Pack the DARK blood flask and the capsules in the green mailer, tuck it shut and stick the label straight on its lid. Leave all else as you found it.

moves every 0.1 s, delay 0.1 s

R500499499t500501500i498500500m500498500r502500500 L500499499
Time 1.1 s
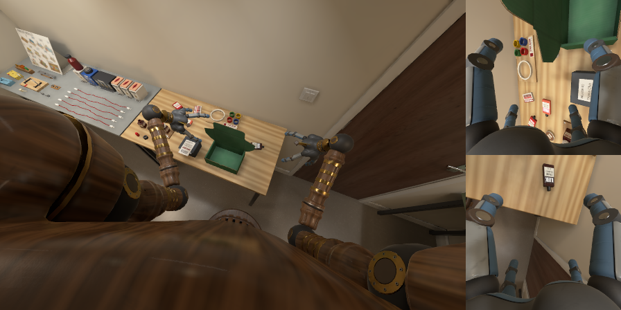C564 R595702358478589539579493561195t500390679i609500679m500609679r391500679e568675243 L441701403552578534531520407196t500610679i610500679m500390679r390500679e438674284

Rt500505501i492500502m500492502r508500502
Rt500526508i483500505m500483505r517500505
Rt500526507i483500504m500483504r517500504
Rt500526506i483500504m500483504r517500504
Rt500531502i483500503m500483503r517500503
Rt500534497i483500502m500483502r517500502
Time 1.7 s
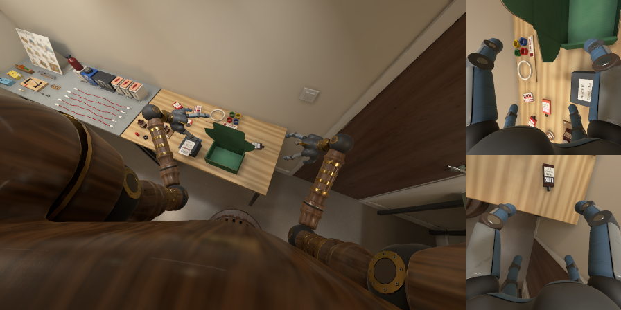C564 R595701358478589539579493561154t500417686i591500683m500591683r409500683e568675243 L441701403552578534531520407196t500610679i610500679m500390679r390500679e438674284

Rt500534495i483500501m500483501r517500501
Rt500533491i483500500m500483500r517500500
Rt500531488i483500500m500483500r517500500
Rt500530485i484500499m500483499r516500499
Rt500525486i487500498m500483498r513500498
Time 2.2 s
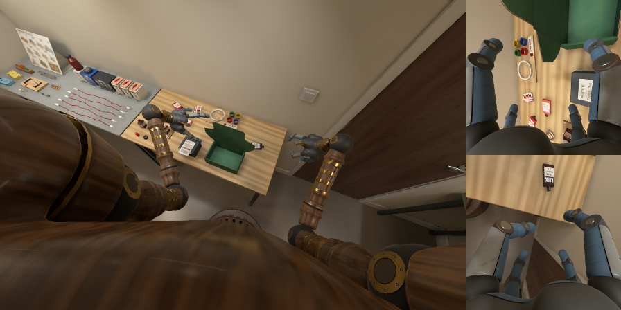C564 R595701358478589539579493561077t500469678i566500685m500566685r434500685e568675243 L441701403552578534531520407196t500610679i610500679m500390679r390500679e438674284

Rt500520489m500483497
Rt500517491i494500498m500484497r506500498
Rt500516491i494500498m500484496r506500498
Rt500516487i495500498m500484495r505500498
R501499497t500518478i495500497m500484494r505500497
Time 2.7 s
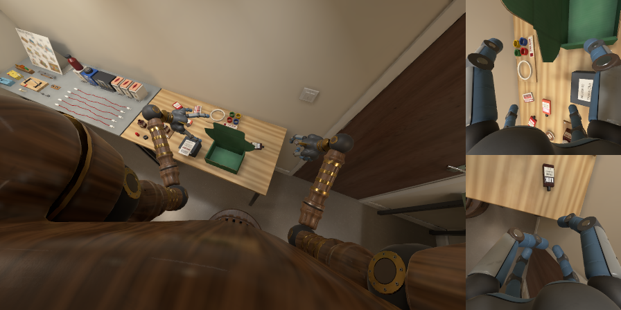C564 R595701358478589539579493561019t500503660i552500683m500542682r448500683e568675243 L441701403552578534531520407196t500610679i610500679m500390679r390500679e438674284

Rt500517479i496500497m500485494r504500497
Rt500516481i496500498m500485493r504500498
Rt500514480i498500499m500486493r502500499
Rt500509484m500486492
Rm500487491 Lt500501499i498500500m500502500r502500500
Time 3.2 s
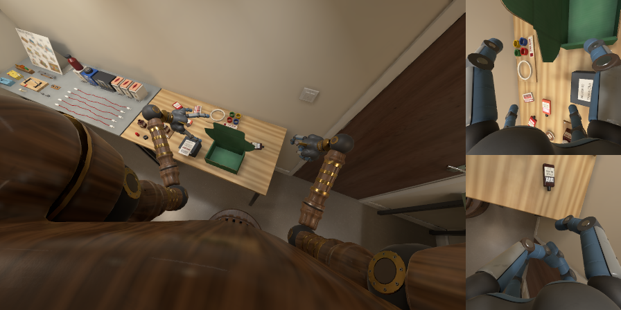C564 R596701358478589539579493561000t500529631i545500679m500519672r455500679e568675242 L441701403552578534531520407196t500610679i610500679m500390679r390500679e438674284

Rt500501495m500487491 Lt500483505i483500505m500517505r517500505
Rm500488490 Lt500474508i483500505m500517505r517500505
Rm500488490 Lt500474507i483500504m500517504r517500504
Rt500501501m500489490 Lt500473504i483500503m500517503r517500503
Rm500489489 Lt500467500i483500503m500517503r517500503
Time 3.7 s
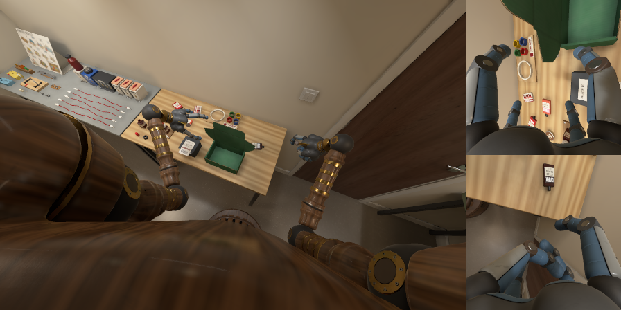C564 R596701358478589539579493561000t500533619i545500679m500500659r455500679e568675242 L441701403552578534531520407162t500587686i594500683m500406683r406500683e438674284

Rt500501503m500490489 Lt500466497i483500502m500517502r517500502
Rm500490489 Lt500466494i483500501m500517501r517500501
Rm500490489 Lt500468490i484500500m500517500r516500500
Rm500490489 Lt500469487i487500499m500517499r513500499
Rm500491489 Lt500472485i490500499m500517499r510500499
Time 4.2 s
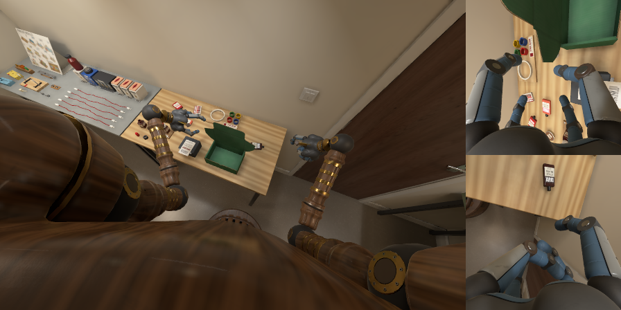C564 R596701358478589539579493561000t500534617i545500679m500495651r455500679e568675242 L441701403552578534531520407087t500537681i569500686m500431686r431500686e438674284

Rm500491489 Lt500477488i492500499m500517498r508500499
Rt500500503m500491489 Lt500481490i493500498m500517497r507500498
Rt500500502m500491488 Lt500484491m500516496
Rm500491488 Lt500484490i496500498m500516496r504500498
Rm500492488 L501498498t500483484i496500498m500516495r504500498
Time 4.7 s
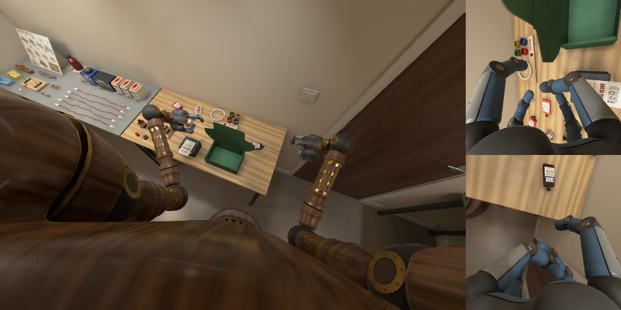C564 R596701358478589539579493561000t500533617i545500679m500493646r455500679e568675242 L441701403552578534531520407024t500500663i556500684m500456683r444500684e438674284

Rt500501504m500492488 L501498497t500482481i496500498m500516495r504500498
Rt500501505m500492488 Lt500483482i496500498m500515494r504500498
Rt500501506m500492488 Lt500485481i496500498m500515493r504500498
Rm500492488 Lt500488482i496500497m500514492r504500497
Li497500498m500514492r503500498
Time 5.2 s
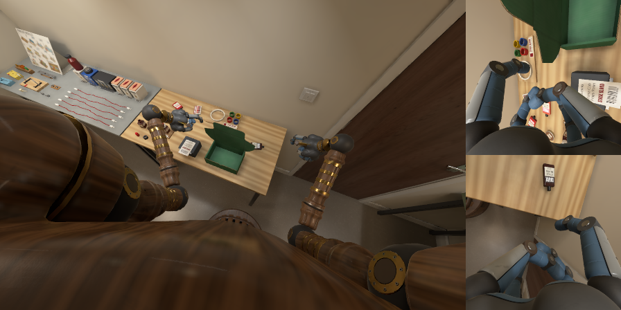C564 R596701358478589539579493561000t500534616i545500679m500492641r455500679e568675242 L441701403552578534531520407000t500474637i550500681m500479675r450500681e438674284

R497501502502496499500t500500504m500492488 L498502510502500502500t500496491m500513491
R491503507504490499500m500492488 L495505528504500506500t500499494m500513491
R487505510506486498500 L493508542506501510500t500499496m500513490
R487505512507484498500m500493489 L492510548508501512500m500512490
R487505511508483498500t500500506 L491510549509501514500m500512489
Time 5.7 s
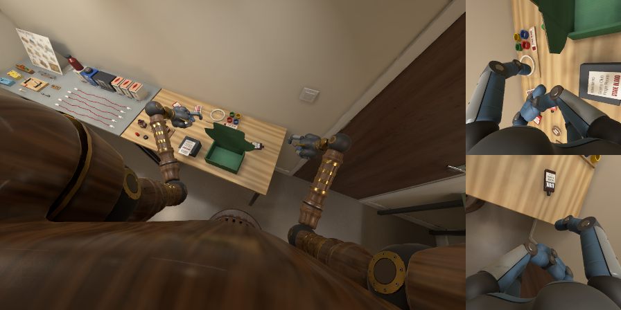C564 R592703361474588541570488570000t500534615i545500679m500493639r455500679e568675243 L439704414546580538528527408000t500467622i547500679m500496663r453500679e436672291

R487504510508482497500 L491510549510500515500t500499500m500511489
R488504509508483497500 L492509549510500515500t500499501m500511489
R489504509508483498500 L492509549511500516500m500511489
R489504509507483498500 L492510549511501516500m500510489
R490504509507483498500t500499505 L492511549511501516500m500510489
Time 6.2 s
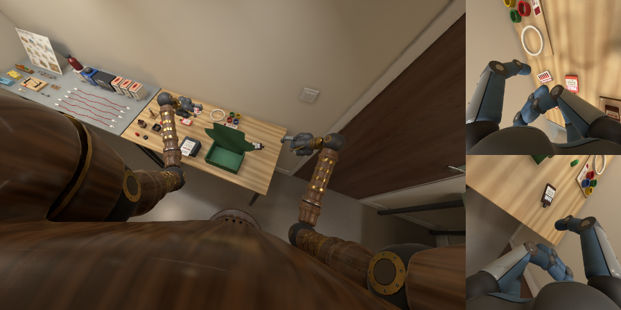C564 R585706367465583543543474586000t500535615i545500679m500493639r455500679e569675245 L434710442526582551517548414000t500467620i547500679m500502655r453500679e435667304

R491504508508483498500 L491510550510500515500t500499501m500510489
R491503508508483497500 L492510549510500514500t500499500m500510488
R491503508507483497500 L492509545509500512500
R491504507507483498500t500500506 L493508538507500510500t500499501m500509488
R491503507508483498500 L495504526505500507500t500499502m500509488
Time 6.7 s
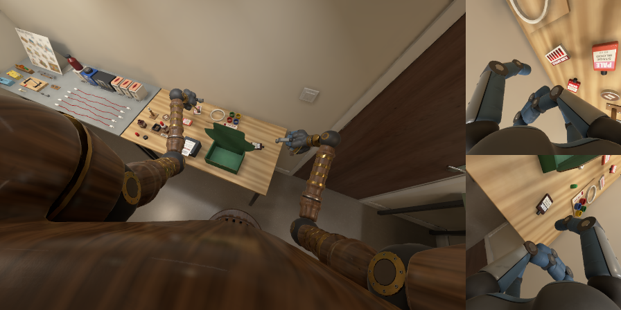C564 R579708372455580540512460591000t500534615i545500679m500493639r455500679e572674249 L429717469507577564501564423000t500467618i547500679m500505648r453500679e434659320

R492503507508483498500t500500507 Lt500499504m500509488
R491503507507483498500 Lm500508488
R491502507507483497500 Lm500508488
R491503507507483497500t500499505 Lm500508488
R492503508508483498500 L501499499t500500503
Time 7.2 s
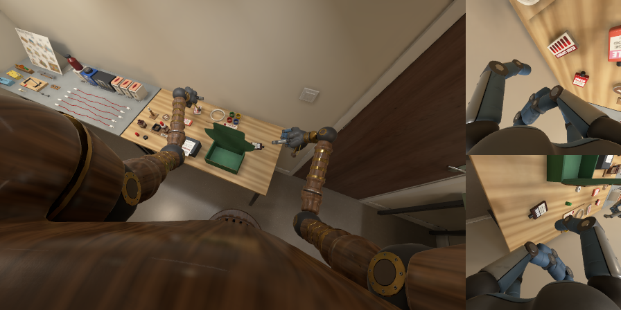C564 R573710377446577535481448583000t500535615i545500679m500493640r455500679e575672255 L428718476503574567497567426000t500466617i547500679m500506643r453500679e434656325

R491503508508483498500
R491503509507483497500
R490504508507483497500t500500506 Lt500500504m500508488
R490503509507483497500t500500507 Lt500500505
R489503509507483498500 Lm500508488
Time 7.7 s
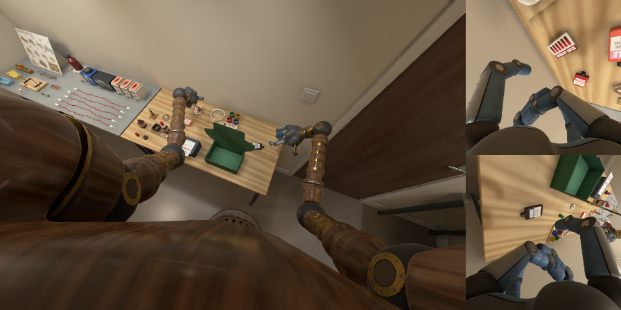C564 R568712382440575527453440564000t500535615i545500679m500493639r455500679e579669263 L428718476502574567497567426000t500466616i547500679m500506641r453500679e434656325

R489503509508483498500 Lt500500506
R489504510508483497500
R488504510507483497500t500499505
R487504511507483497500 Lt500500504
R487505512508483497500
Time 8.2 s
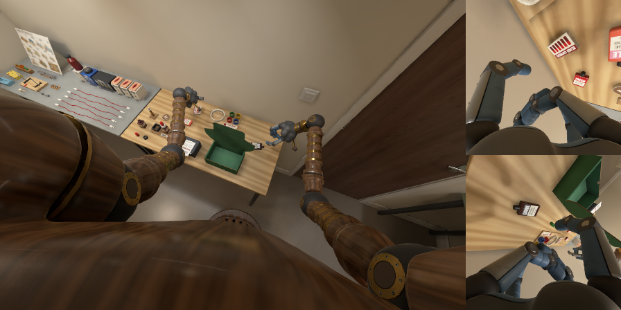C564 R561715388436575516433436537000t500535615i545500679m500493639r455500679e583664274 L428718476502574567497567426000t500466616i547500679m500506640r453500679e434656325

R487504511507485498500
R488503510506487498500t500499506
R493502506504491498500t500500507 Lt500500505
R498500501502496499500 Lt500500506
R500499498
